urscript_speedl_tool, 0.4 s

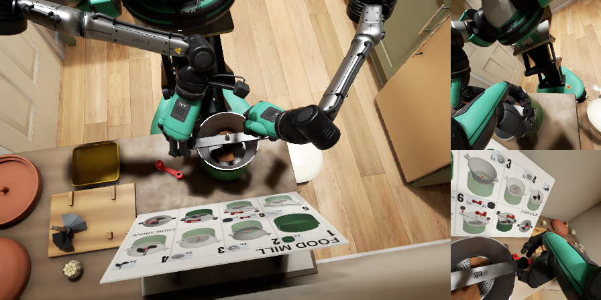R -83 658 271, 2 100 -2, -48 -1 -88, 32, tips 15 23 124, 24 70 125, 6 70 125, -10 40 66, -21 40 59. L 94 659 303, 1 100 0, 71 -1 -70, 32, tips 15 -23 124, 24 -70 125, 6 -70 125, -10 -40 66, -22 -39 59. Base. Camera 800, 0 93 36, 100 0 0

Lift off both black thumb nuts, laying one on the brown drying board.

speedl(in_tool([-0.001, 0.001, -0.002, 0.01, 0.00, 0.48]), a=5) # right
rq_move(172) # right
set_thumb([0.000, 0.000, 0.000]) # right
set_index([0.000, 0.000, 0.000]) # right
set_middle([0.000, 0.000, 0.000]) # right
set_ring([0.000, 0.000, 0.000]) # right
set_little([0.000, 0.000, 0.000]) # right
speedl(in_tool([0.000, 0.002, 0.000, 0.02, -0.01, 0.47]), a=5) # left
rq_move(170) # left
set_thumb([0.000, 0.000, 0.000]) # left
set_index([0.000, 0.000, 0.000]) # left
set_middle([0.000, 0.000, 0.000]) # left
set_ring([0.000, 0.000, 0.000]) # left
set_little([0.000, 0.000, 0.000]) # left
set_base([0.000, 0.000, 0.000])
